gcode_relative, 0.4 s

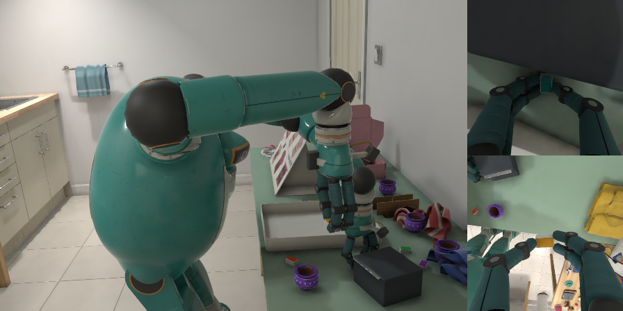R 338 -402 301, 0 0 -100, 21 -98 0, 25, tips 0 -22 145, 12 20 146, -12 20 146. L 474 -101 18, 1 0 -100, -85 -52 -1, 17, tips 0 19 146, 12 -15 147, -12 -15 147. Base. Camera 184 -1117 660, -2 95 -30, 100 0 -7

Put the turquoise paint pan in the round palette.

T1 G91 G1 X0.0 Y0.0 Z0.0 A0.0 B0.0 C0.0 S10.1
T2 G91 G1 X-5.0 Y3.2 Z2.3 A0.0 B0.0 C3.0 S0.0
T2 M100 (thumb) 0.0 -7.0 -3.5
T2 M100 (index) 0.0 5.1 -2.6
T2 M100 (middle) 0.0 4.0 -2.4
